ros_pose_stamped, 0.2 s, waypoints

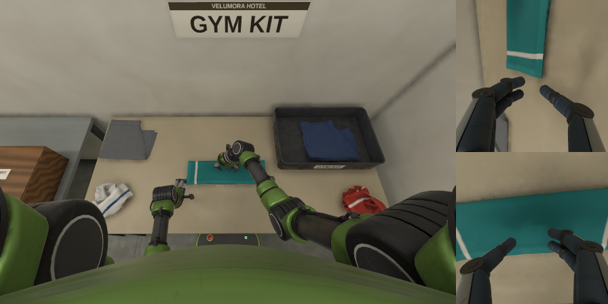R 463 7 66, 0 0 -100, 0 -100 0, 50, tips 0 -34 145, 12 33 147, -12 33 146. L 367 227 72, 67 -7 -74, -74 1 -67, 24, tips 0 21 145, 12 -20 146, -12 -20 146. Base. Head 0 64. Camera 94 1 1028, 44 0 -90, 0 -100 0
right_pose: {position: {x: 0.4630, y: 0.0066, z: 0.0663}, orientation: {x: -1.000, y: -0.002, z: -0.001, w: 0.000}}
right_gripper: {position: 0.0503}
right_thumb: {thumb_x: 0.0000, thumb_y: -0.0344, thumb_z: 0.1453}
right_index: {index_x: 0.0115, index_y: 0.0332, index_z: 0.1466}
right_middle: {middle_x: -0.0115, middle_y: 0.0327, middle_z: 0.1464}
left_pose: {position: {x: 0.3674, y: 0.2270, z: 0.0719}, orientation: {x: -0.649, y: 0.670, z: -0.276, w: 0.230}}
left_gripper: {position: 0.0242}
left_thumb: {thumb_x: 0.0000, thumb_y: 0.0212, thumb_z: 0.1453}
left_index: {index_x: 0.0115, index_y: -0.0197, index_z: 0.1465}
left_middle: {middle_x: -0.0115, middle_y: -0.0204, middle_z: 0.1462}
base: {forward: 0.0000, left: 0.0000, turn_left: 0.000}
head: {pan: -0.001, tilt: 1.117}

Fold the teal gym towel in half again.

right_pose: {position: {x: 0.4646, y: 0.0094, z: 0.0453}, orientation: {x: -1.000, y: -0.005, z: -0.005, w: -0.003}}
right_gripper: {position: 0.0500}
right_thumb: {thumb_x: 0.0000, thumb_y: -0.0345, thumb_z: 0.1453}
right_index: {index_x: 0.0115, index_y: 0.0333, index_z: 0.1466}
right_middle: {middle_x: -0.0115, middle_y: 0.0327, middle_z: 0.1463}
left_pose: {position: {x: 0.3671, y: 0.2268, z: 0.0715}, orientation: {x: -0.647, y: 0.670, z: -0.279, w: 0.234}}
left_gripper: {position: 0.0239}
left_thumb: {thumb_x: 0.0000, thumb_y: 0.0215, thumb_z: 0.1454}
left_index: {index_x: 0.0115, index_y: -0.0196, index_z: 0.1465}
left_middle: {middle_x: -0.0115, middle_y: -0.0208, middle_z: 0.1462}
base: {forward: 0.0001, left: 0.0006, turn_left: 0.000}
